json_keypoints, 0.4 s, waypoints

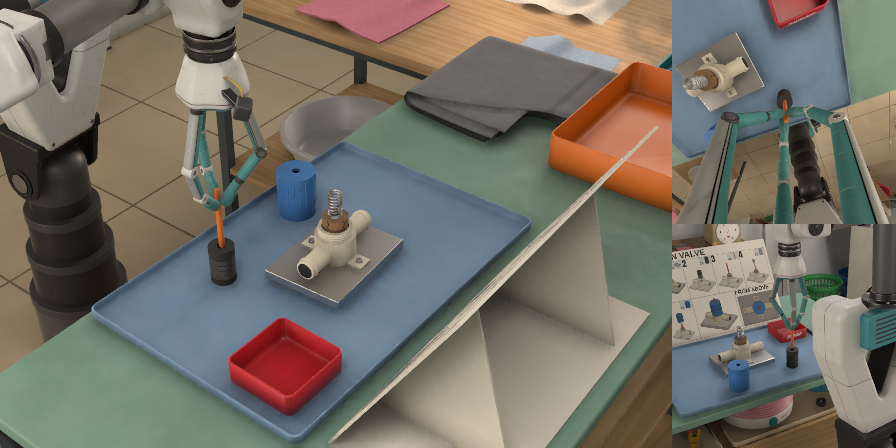R 402 -75 136, -3 -1 -100, -83 -55 3, 3, tips 0 -6 199, 8 5 199, -7 4 199. Camera 1081 -842 843, -44 67 -59, 84 54 -1
{"arm": {"points": [405.4, -73.4, 255.9, 411.8, -68.4, 135.6, 392.8, -81.1, 136.3], "thumb": [0.0, -5.8, 198.8], "index": [8.5, 5.4, 198.8], "middle": [-6.6, 3.7, 199.2]}}

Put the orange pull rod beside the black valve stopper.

{"arm": {"points": [406.1, -73.1, 255.1, 411.5, -68.7, 134.9, 394.5, -80.1, 135.5], "thumb": [0.0, -0.5, 196.9], "index": [-1.6, -0.6, 194.7], "middle": [3.3, 0.5, 195.8]}}
